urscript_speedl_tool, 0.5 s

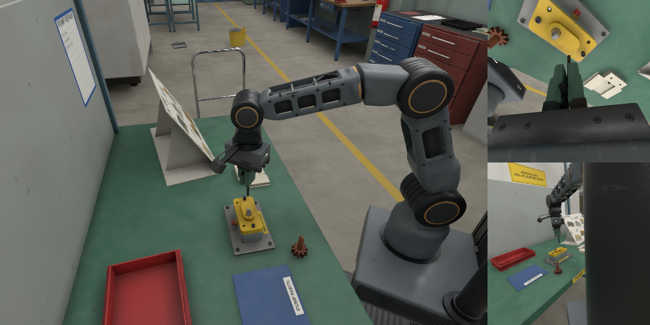R 7 464 572, 0 100 0, -87 0 49, 4. Base. Camera 633, 0 59 81, 100 1 0

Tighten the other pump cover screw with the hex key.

speedl(in_tool([-0.038, 0.020, 0.003, 0.00, -0.01, -2.11]), a=5)
rq_move(255)
set_base([0.000, 0.000, 0.000])
